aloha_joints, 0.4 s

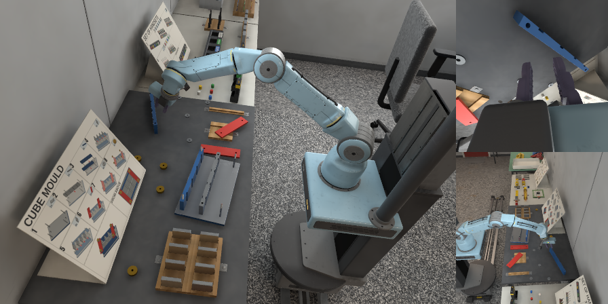R joints 18 56 18 59 -41 58 -80, 772 -139 108, 30 -13 -95, 88 -35 32, 28. Torso joints 473. Base. Camera 511 857 928, -1 -70 -71, -99 -8 10
[0.309, 0.973, 0.309, 1.036, -0.710, 1.015, -1.400, 0.39, 0.473, 0.000, 0.000, 0.000]

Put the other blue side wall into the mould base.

[0.382, 1.103, 0.400, 0.836, -0.819, 1.031, -2.035, 0.39, 0.473, 0.000, 0.000, 0.000]
